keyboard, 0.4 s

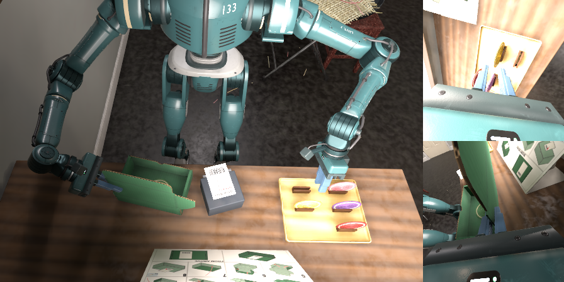R -237 792 306, 80 59 -12, -15 1 -99, 7. L 364 775 317, 0 92 -39, 0 39 92, 24. Base. Camera 939, 4 86 51, 100 -5 0

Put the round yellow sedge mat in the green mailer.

R> x7 L> a3 f16 s16 i9 q1
